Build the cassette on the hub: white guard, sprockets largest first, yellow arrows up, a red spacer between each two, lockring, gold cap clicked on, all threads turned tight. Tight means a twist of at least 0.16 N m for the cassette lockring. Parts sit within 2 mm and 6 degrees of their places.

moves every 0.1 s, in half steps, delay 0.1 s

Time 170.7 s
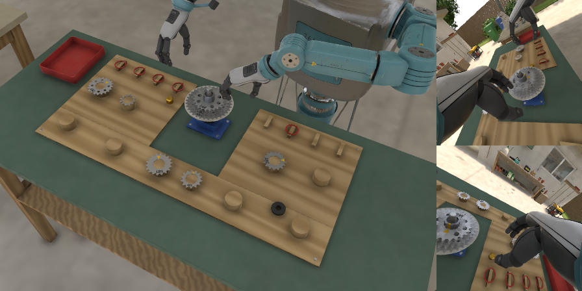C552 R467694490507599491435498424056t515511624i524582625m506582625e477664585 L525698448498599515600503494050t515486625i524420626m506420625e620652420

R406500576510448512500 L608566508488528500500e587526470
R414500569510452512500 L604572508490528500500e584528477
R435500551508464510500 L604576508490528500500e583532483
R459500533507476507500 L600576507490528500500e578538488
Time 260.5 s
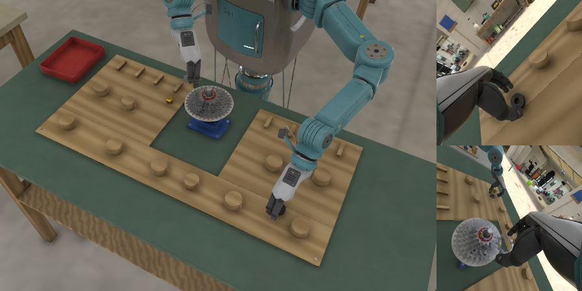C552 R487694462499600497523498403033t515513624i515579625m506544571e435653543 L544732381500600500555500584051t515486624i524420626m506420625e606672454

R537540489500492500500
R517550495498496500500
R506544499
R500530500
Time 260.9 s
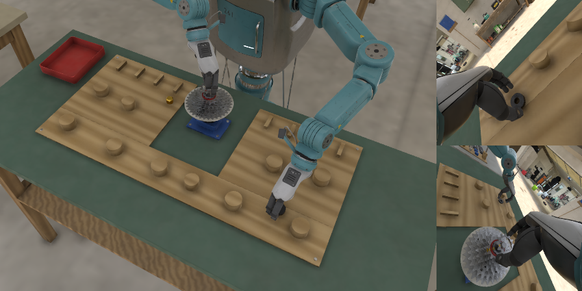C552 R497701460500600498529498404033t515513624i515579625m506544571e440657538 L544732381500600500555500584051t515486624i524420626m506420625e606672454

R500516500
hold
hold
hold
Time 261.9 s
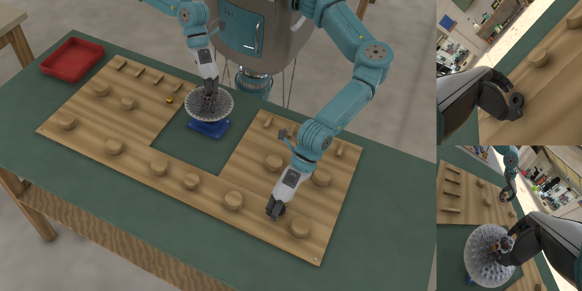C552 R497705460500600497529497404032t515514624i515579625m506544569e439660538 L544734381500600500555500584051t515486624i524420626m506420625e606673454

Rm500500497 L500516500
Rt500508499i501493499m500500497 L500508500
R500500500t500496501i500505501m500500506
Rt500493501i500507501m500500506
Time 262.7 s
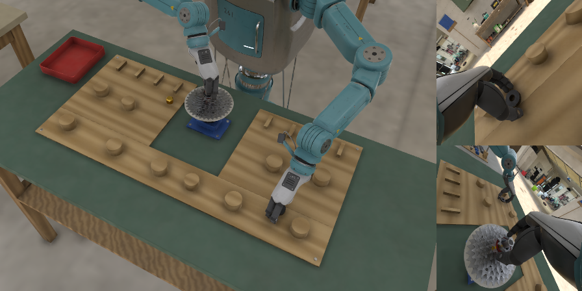C552 R497705460500600497529497404029t515516625i515577626m506543573e439660538 L544737381500600500555500584051t515486624i524420626m506420625e605674454

Rt500503500
hold
hold
hold
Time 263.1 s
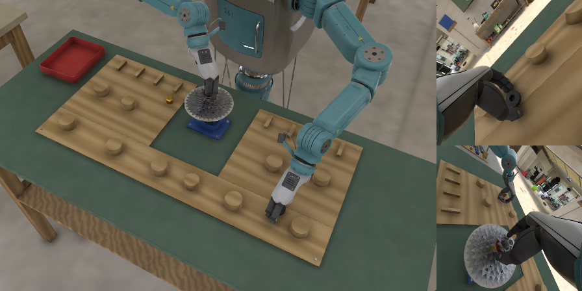C552 R497705460500600497529497404027t515517625i515576626m506543574e439660538 L544737381500600500555500584051t515486624i524420626m506420625e605674454

hold
R500498500t500496500i500504500
Rt500491500i500509500
R500498500t500491500i500509500
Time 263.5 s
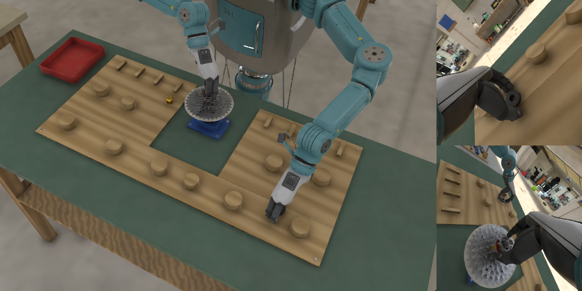C552 R497705460500600497529497404030t515516625i515578626m506543574e439660538 L544737381500600500555500584051t515486624i524420626m506420625e605674454

hold
hold
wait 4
R498502502
hold
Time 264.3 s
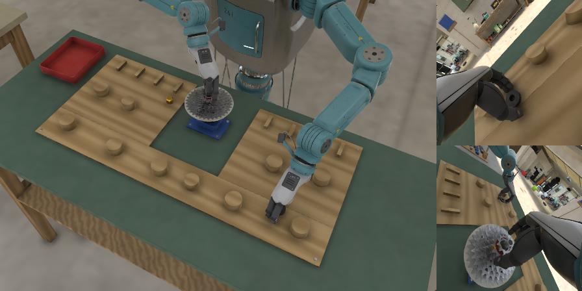C552 R497705460500600497529497404042t515508625i515585626m506543574e439660538 L544737381500600500555500584051t515486624i524420626m506420625e605674454

hold
hold
R500498500500496500500
R500498498500490500500
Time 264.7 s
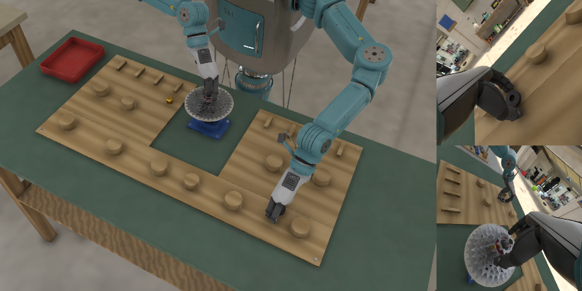C552 R496705460500600497529497404042t515508625i515585626m506543574e439660538 L544737381500600500555500584051t515486624i524420626m506420625e605674454

R498500498502482498500
R498502498505474497500
R498502498505468497500
R500500498505464497500
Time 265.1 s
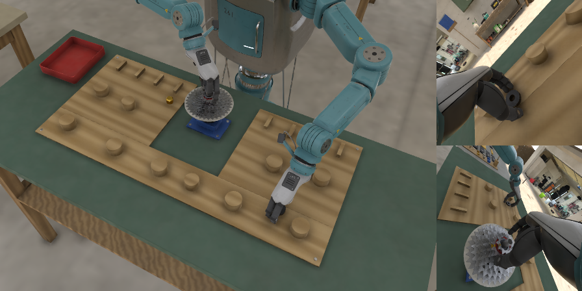C552 R496705460502600499544499410042t515508625i515585626m506543574e439662538 L544737381500600500555500584051t515486624i524420626m506420625e605674454

R500500498505464497500
R499500496503464496500
R499502496502462498500
R498502498504462499500
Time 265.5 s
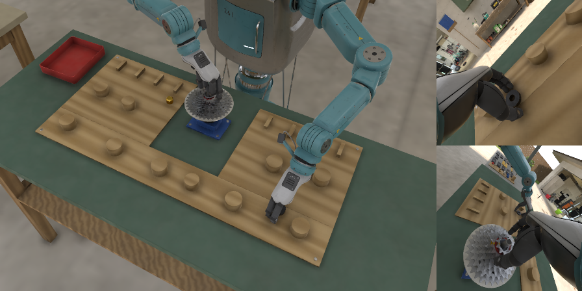C552 R496705459504600503569500427042t515508625i515585626m506543574e442667535 L544737381500600500555500584051t515486624i524420626m506420625e605674454

R500502498505462497500e528498483
R500500498505464497500
R498500498504464499500e539486479
R498500498504464499500
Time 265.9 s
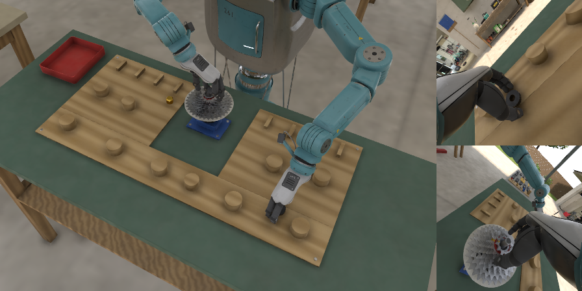C552 R496706459504600508586500449042t515508625i515585626m506543574e449667531 L544737381500600500555500584051t515486624i524420626m506420625e605674454

R499498496502468498500
R500502498502472498500
R500504498502482498500
R500504500502490500500
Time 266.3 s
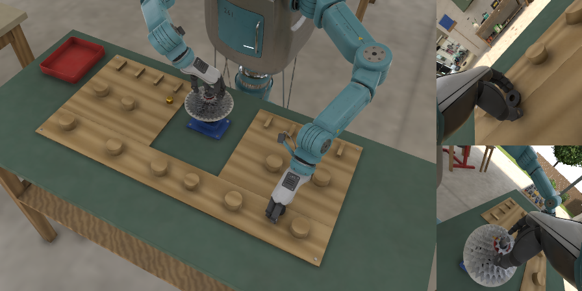C552 R496706459504599511594500466042t515508625i515585626m506543574e457666528 L544737381500600500555500584051t515486624i524420626m506420625e605674454

R500502500500496500500
hold
hold
Rt500501500i500498500
Rt500507500i500492500
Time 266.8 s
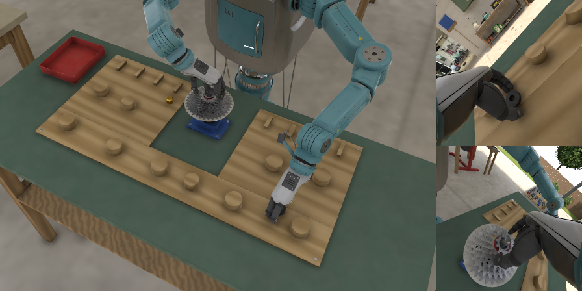C552 R496706459504599511595500469041t515508625i515585626m506543574e459666527 L544737381500600500555500584051t515486624i524420626m506420625e605674454

Rt500501500i500498500
Rt500501500i500499500m500500499
Ri500498500m499500500
Rt500505500i500495500m500500501
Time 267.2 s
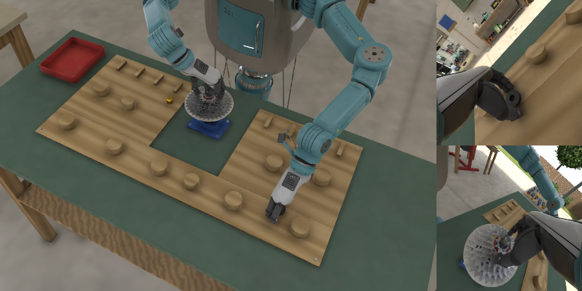C552 R496706459504599511595500469037t515511625i515581626m506543574e459666527 L544737381500600500555500584051t515486624i524420626m506420625e605674454

Rt500503500i500495500m500500501
Rt500499500i500496500
Rt500501499i500497499m500500499
Rm500500497
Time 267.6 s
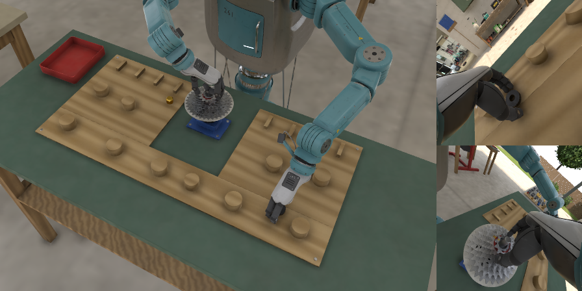C552 R496706459504599511595500469035t515511625i515577626m506543574e459666527 L544737381500600500555500584051t515486624i524420626m506420625e605674454

Rt500504500
Rm500500498
Rm500500499
Rm500500499
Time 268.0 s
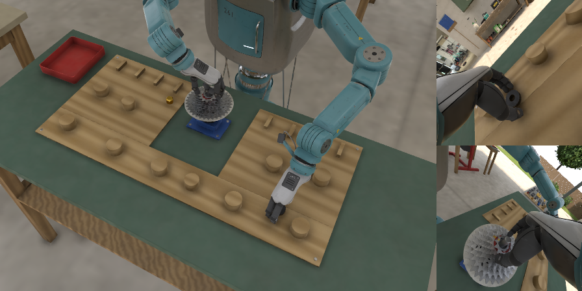C552 R496706459504599511595500469034t515512625i515578625m506543571e459666527 L544737381500600500555500584051t515486624i524420626m506420625e605674454

Ri501497500
R500498500496500501500e487492504
R500498502494502501500e473490511
R499498504490506500500e455490520
R501496506485512501500
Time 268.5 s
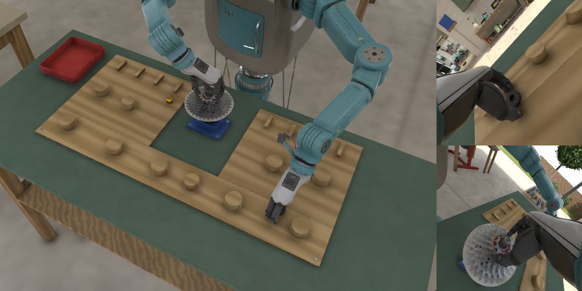C552 R496706459503600509595499468033t515512625i515577625m506543571e457665528 L544737381500600500555500584051t515486624i524420626m506420625e605674454

R500498508487518502500
R500498508492520500500
R501498506496516499500t501503499i500498500
R501500504498512500500i500497500
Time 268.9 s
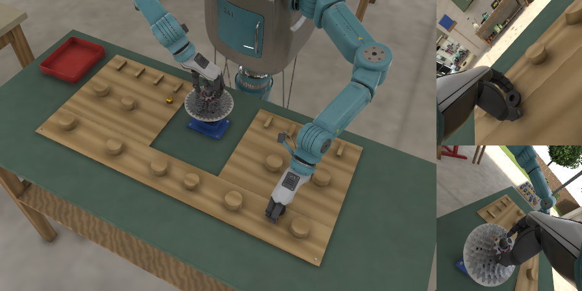C552 R496705460503600499590497456031t515514625i516576625m506543571e445663534 L544737381500600500555500584051t515486624i524420626m506420625e605674454

Rt500502500
hold
Rt500501500i500498500
Rt500502500
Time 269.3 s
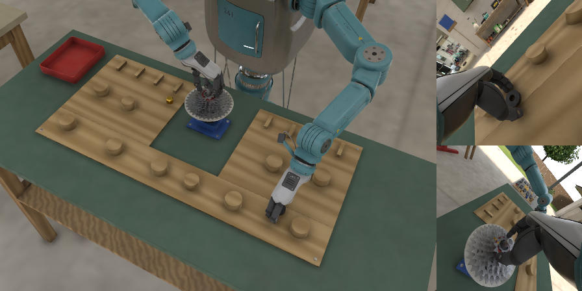C552 R496705460503600499588497453028t515516624i516574625m506543571e444663534 L544737381500600500555500584051t515486624i524420626m506420625e605674454

Ri500498500
R500500500t500499500i500502500
R500498500t500493500i500510500m500500502
Rt500490500i500514500m500500503
Rt500491500i500512500m500500503
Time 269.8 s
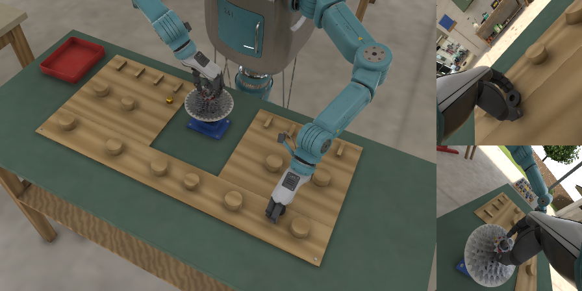C552 R496705460503600499588497453030t515515624i515576625m506543571e444663534 L544737381500600500555500584051t515486624i524420626m506420625e605674454

hold
hold
hold
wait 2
R498500500500504498500t500503500i500496500
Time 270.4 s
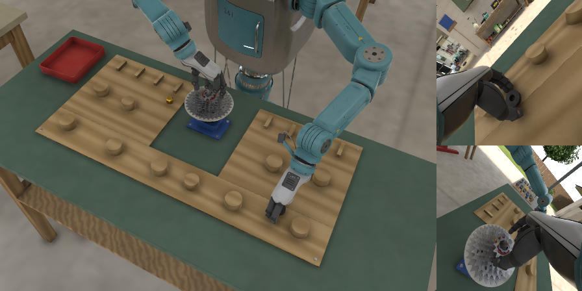C552 R496705460503600499588497453045t515506624i515588625m506543574e444663534 L544737381500600500555500584051t515486624i524420626m506420625e605674454

R498502500500510498500m500500498
R498502500501518496500t500501500i500499500m500501500
R496502499501526492500m500500501
R494502501504532491500m500500501
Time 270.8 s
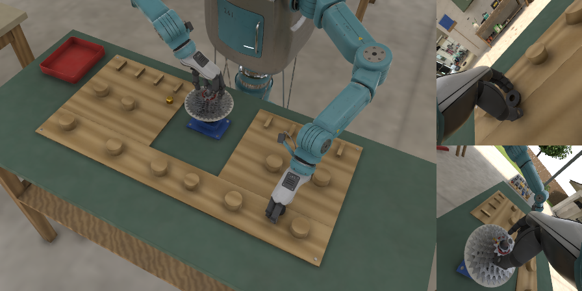C552 R496705460505600499583495445042t515508624i515585625m506544573e442663535 L544737381500600500555500584051t515486624i524420626m506420625e605674454

R494502501504536491500
R494502501503538493500
R494502501504536491500
R496502501502534490500
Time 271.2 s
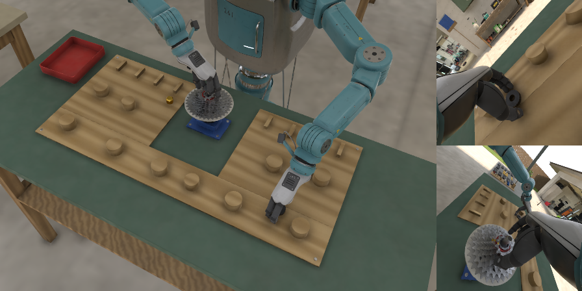C552 R495706460511599499565492424043t515507624i515586625m506544574e437661539 L544737381500600500555500584051t515486624i524420626m506420625e605674454

R496502501501530492500
R498500500503522494500
R498502500503514496500
hold
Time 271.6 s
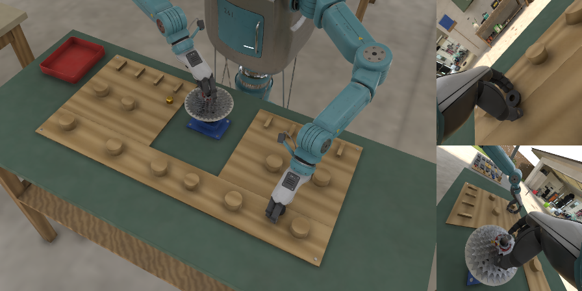C552 R494706460516599499549491413043t515507624i515586625m506544574e435658542 L544737381500600500555500584051t515486624i524420626m506420625e605674454

hold
hold
R500502500
R500504500t500502500i500497500
Rt500508500i500491500
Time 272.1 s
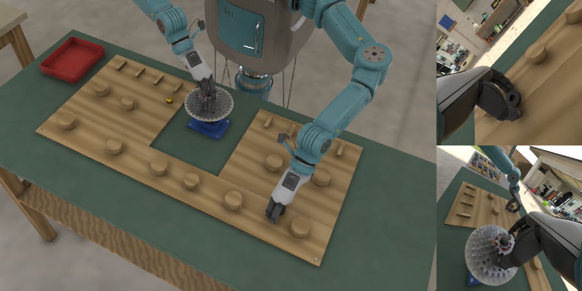C552 R494707460517599499547491412042t515508624i515586625m506544574e434658542 L544737381500600500555500584051t515486624i524420626m506420625e605674454

R500500500500502500500t500501500i500498500
R500500500t500502500i500498500m500500499
Rt500502500i500498500m500500498
Rm500500497
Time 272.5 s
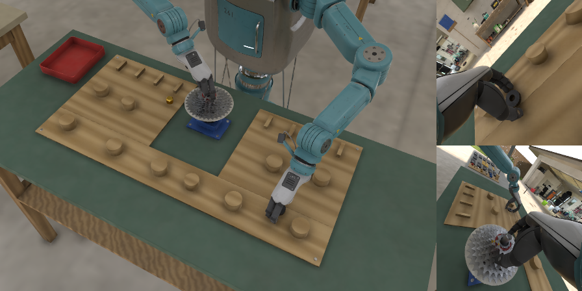C552 R494707460517599498547491412036t515512625i515581625m506544573e434658542 L544737381500600500555500584051t515486624i524420626m506420625e605674454

Rt500501500m500500501
hold
Rt500502500i500498500m500500501
Rm500500498
hold
Ri500497500m500500498
Rt500502500
Rm500500499
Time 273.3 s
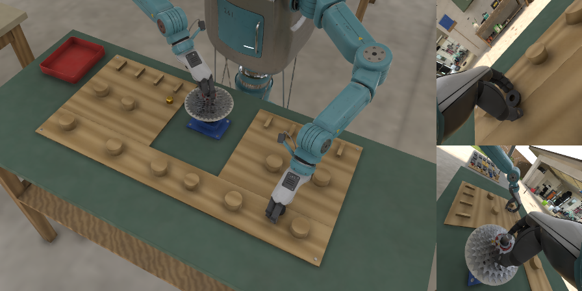C552 R494707460517599498547491412034t515513625i515579625m506544571e434658542 L544737381500600500555500584051t515486624i524420626m506420625e605674454

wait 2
R500500500499500504500
R502498500500500508500
R504496501499500514500
R504494499501502518500
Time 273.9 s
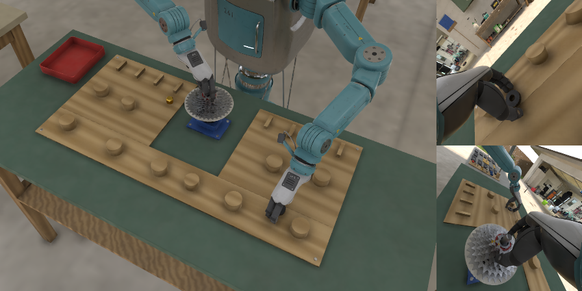C552 R494706460511599498547493412034t515513625i515579625m506544571e436655541 L544737381500600500555500584051t515486624i524420626m506420625e605674454

R506494499501504516500
R509496498500506512500t500503500
R511500498499506506500
R509500498499506504500
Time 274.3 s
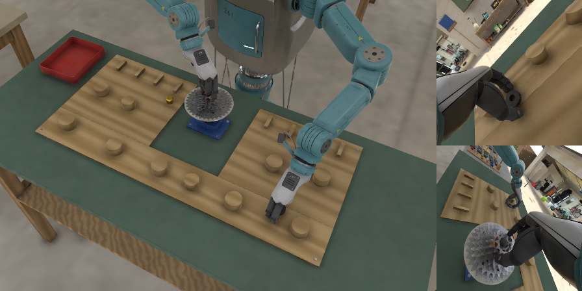C552 R496706460502600498544497410034t515513625i515579625m506544571e440651540 L544737381500600500555500584051t515486624i524420626m506420625e605674454

hold
hold
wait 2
R502500500502500498500
hold
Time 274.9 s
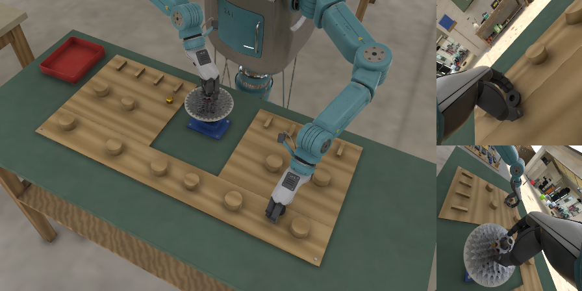C552 R496706460501600498543498410033t515513625i515579625m506544571e441650539 L544737381500600500555500584051t515486624i524420626m506420625e605674454

hold
R500500500
hold
Rt500502500i500498500
Rt500501500i500499500
Rt500499500i500501500
Rt500498500i500501500
